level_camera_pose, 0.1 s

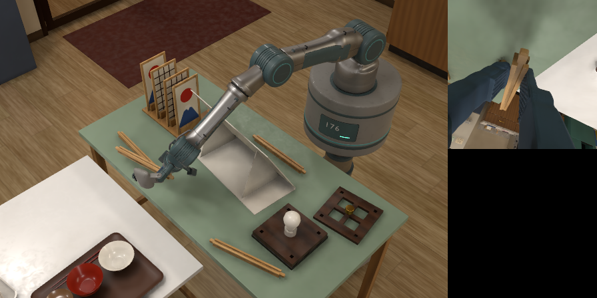R -225 1383 1235, -39 84 38, -56 11 -82, 19. Base. Camera 1467, 0 71 70, 100 1 0
R444846559461584538444511418019 B500500500

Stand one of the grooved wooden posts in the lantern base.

R450842554460584537465523409009
